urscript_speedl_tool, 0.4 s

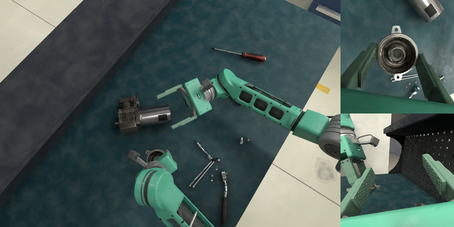R -37 782 307, -82 -25 -52, -43 -33 84, 90. L -68 876 178, -5 89 45, 81 -23 54, 71. Base. Camera 1033, -3 93 36, 100 3 0

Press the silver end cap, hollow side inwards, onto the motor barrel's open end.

speedl(in_tool([-0.006, -0.001, 0.041, 0.00, 0.00, 0.00]), a=5) # right
rq_move(34) # right
speedl(in_tool([0.161, 0.016, -0.118, -0.55, 0.17, -0.20]), a=5) # left
rq_move(112) # left
set_base([0.000, 0.000, 0.000])
